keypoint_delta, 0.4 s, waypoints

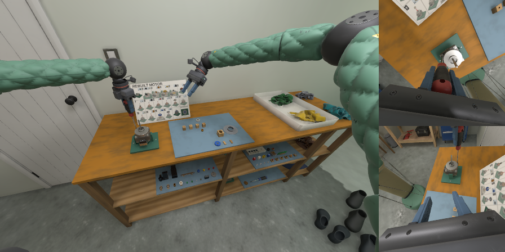R -15 299 671, -58 70 -42, -58 0 81, 50. L -329 365 600, 0 100 0, 84 0 -54, 33. Camera 1461, 0 63 78, 100 0 0

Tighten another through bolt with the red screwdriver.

R500500500500500500500500501 L499502500461500491543500510
